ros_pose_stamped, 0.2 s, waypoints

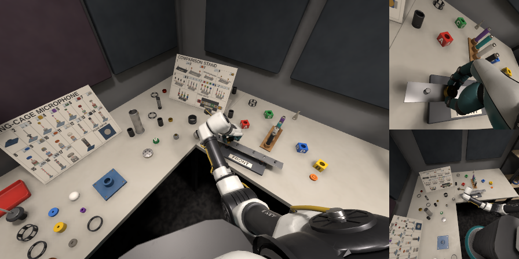R 502 -351 83, 1 1 -100, 24 -97 0, 20, tips 15 28 124, 24 63 125, 6 64 125, -10 43 56, -22 42 51. Base. Head -18 48. Camera 68 -27 736, 63 -21 -75, -31 -95 0
pose: {position: {x: 0.5023, y: -0.3512, z: 0.0827}, orientation: {x: -0.992, y: -0.123, z: -0.004, w: 0.003}}
gripper: {position: 0.0202}
thumb: {thumb_x: 0.0151, thumb_y: 0.0285, thumb_z: 0.1244}
index: {index_x: 0.0241, index_y: 0.0633, index_z: 0.1253}
middle: {middle_x: 0.0061, middle_y: 0.0640, middle_z: 0.1247}
ring: {ring_x: -0.0102, ring_y: 0.0428, ring_z: 0.0558}
little: {little_x: -0.0219, little_y: 0.0417, little_z: 0.0510}
base: {forward: 0.0000, left: 0.0000, turn_left: 0.000}
head: {pan: -0.315, tilt: 0.839}

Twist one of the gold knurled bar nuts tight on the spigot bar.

pose: {position: {x: 0.5018, y: -0.3516, z: 0.0835}, orientation: {x: -0.946, y: 0.325, z: -0.002, w: -0.001}}
gripper: {position: 0.0047}
thumb: {thumb_x: 0.0160, thumb_y: 0.0454, thumb_z: 0.1193}
index: {index_x: 0.0229, index_y: 0.0559, index_z: 0.1232}
middle: {middle_x: 0.0058, middle_y: 0.0574, middle_z: 0.1220}
ring: {ring_x: -0.0105, ring_y: 0.0422, ring_z: 0.0564}
little: {little_x: -0.0211, little_y: 0.0406, little_z: 0.0521}
base: {forward: 0.0000, left: 0.0001, turn_left: -0.001}
head: {pan: -0.303, tilt: 0.838}
